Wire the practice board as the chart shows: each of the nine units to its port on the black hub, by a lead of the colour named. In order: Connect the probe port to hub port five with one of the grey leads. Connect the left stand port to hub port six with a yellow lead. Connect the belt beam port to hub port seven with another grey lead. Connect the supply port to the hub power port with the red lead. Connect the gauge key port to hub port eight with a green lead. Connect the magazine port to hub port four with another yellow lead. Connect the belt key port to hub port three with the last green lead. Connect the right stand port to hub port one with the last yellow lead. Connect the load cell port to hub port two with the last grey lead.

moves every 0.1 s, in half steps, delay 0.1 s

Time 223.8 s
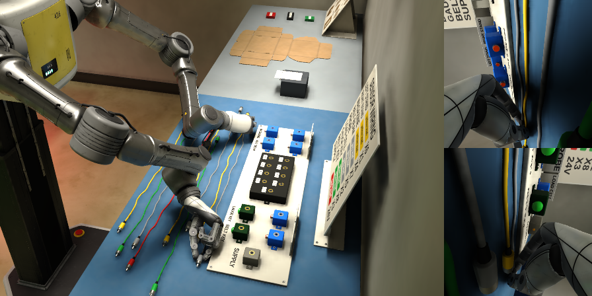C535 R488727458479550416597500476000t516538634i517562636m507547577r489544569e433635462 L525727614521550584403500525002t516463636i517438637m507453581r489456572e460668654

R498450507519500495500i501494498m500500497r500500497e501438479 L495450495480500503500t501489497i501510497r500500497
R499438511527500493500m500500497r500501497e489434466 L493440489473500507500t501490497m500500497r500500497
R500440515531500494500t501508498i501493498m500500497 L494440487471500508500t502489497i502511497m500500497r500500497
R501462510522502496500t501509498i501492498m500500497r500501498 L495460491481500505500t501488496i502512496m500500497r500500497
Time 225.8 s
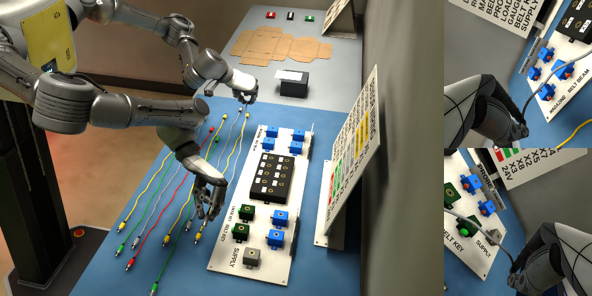C535 R492696463487585450593493464001t516538634i518562635m507548572r489546564e423607445 L526696607513586549402505519000t517461635i517437637m507452571r489455563e462655670

R537476515528512482500t501506499i500494499 L513476463465494501500m500500501r500500501
R540480518530512481500t501506498i501493498 L514480459465494501500e505506486
R543486521530512481500t501508498i501492498m500500499r500500499 L515484455467492501500
R548488522528514480500t502509497i502491497m500500498r500500498 L516488452467494501500
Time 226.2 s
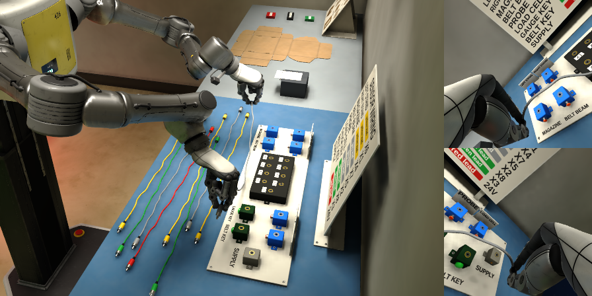C535 R501691467496595470588489454001t516538634i517563636m507548572r489546564e421607443 L529691598510596526401507513001t516462635i517438637m507452571r489455563e462657668

R550492524528514480500t502510497i502490497m500500497r500501497 L517492450465494501500
R550494524528512482500t502511496i502489496 L517494450465494501500t502490497
R552494525528512482500t502512497i502488496m500500498 L517494448467494501500t502489497i502511497
R553498527528512480500r500500499 L519496447467494501500t502488497i502512496m500500499r500500499
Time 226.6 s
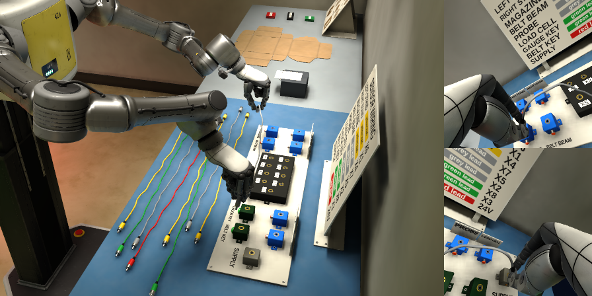C535 R513690473507599491581489442000t517539634i518562636m507548569r489546561e422611444 L533690585507600502400507506001t516462635i517438637m507452572r489455564e462661663

R552500525528512480500 L518502445465494501500t502487496i502514495m500500498r500499498
R552502525528512480500 L518504445465494501500t502485496m500500497
R552506525530514479500 L517506448465494501500t502484495i502515495m500499497r500499498e494524469
R551510526530514479500 L517510450467494501500t502484495e492526469
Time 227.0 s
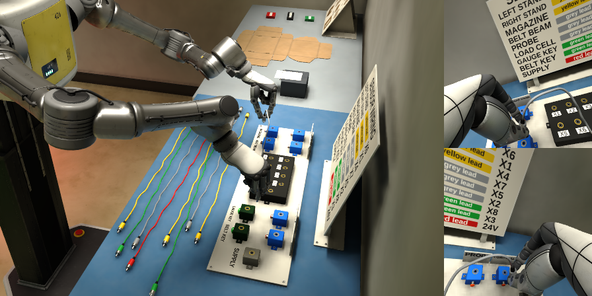C535 R526690479520597511574492433000t517539634i518562636m507548568r489546561e425617447 L538690572506597477400506499000t516462635i517438636m507452570r489454562e461666656

R546518525528512480500 L516516452466492499500t502484495e487532468
R542524524526512481500 L513524455467492501500t502484495i503515495r500500499e483536467
R532536518519510485500 L509536466475496501500
R522546513512506491500 L506546476485498498500
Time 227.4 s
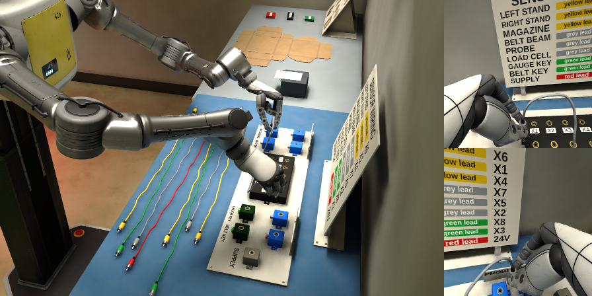C535 R538693485535589528566498425000t517539634i518562636m507548568r489546560e428625452 L542694560506589454400503493001t516461635i517438637m507451568r489453561e459672650

R510544508 L503546487
R501536504 L499536496
R496520501t503510497i501490497 L496520501t502486496i501514495
R497506503t502506498i500494498 L496506501t502490497i501510496
